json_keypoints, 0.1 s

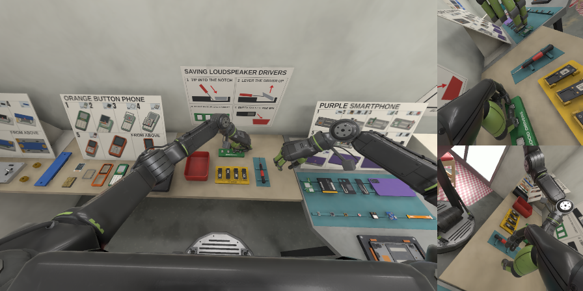R 395 -256 100, 2 0 -100, 2 100 0, 24, tips 15 27 125, 24 66 125, 6 66 126, -10 40 66, -21 39 60. L 529 -99 9, 1 0 -100, -8 100 0, 3, tips 18 -34 106, 19 -59 107, 6 -45 64, -10 -42 57, -22 -41 52. Base. Camera 99 -1 604, 62 2 -79, 3 -100 0
{"right": {"points": [392.8, -256.1, 219.9, 394.3, -277.9, 99.8, 395.0, -233.9, 99.9], "thumb": [14.8, 27.0, 124.5], "index": [24.1, 65.7, 125.1], "middle": [5.9, 66.2, 125.6], "ring": [-9.5, 39.9, 65.9], "little": [-21.1, 39.2, 59.6]}, "left": {"points": [528.2, -99.0, 129.0, 528.1, -87.6, 9.0, 529.9, -110.1, 9.0], "thumb": [17.7, -34.0, 106.3], "index": [18.8, -58.7, 107.5], "middle": [6.4, -44.5, 63.9], "ring": [-10.0, -42.5, 57.2], "little": [-21.7, -41.3, 51.8]}, "base": [0.0, 0.0, 0.000]}

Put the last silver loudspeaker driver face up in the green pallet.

{"right": {"points": [392.7, -256.0, 219.9, 394.2, -277.9, 99.9, 394.8, -234.0, 99.9], "thumb": [14.9, 27.4, 124.6], "index": [24.1, 65.8, 125.1], "middle": [5.9, 66.2, 125.7], "little": [-21.3, 39.7, 59.1]}, "left": {"points": [527.9, -99.0, 128.7, 527.8, -86.7, 8.7, 529.7, -110.9, 8.7], "thumb": [17.8, -32.8, 106.1], "index": [18.7, -59.3, 107.6], "middle": [6.5, -44.6, 64.0], "ring": [-10.1, -42.7, 57.1], "little": [-21.0, -40.5, 52.3]}}
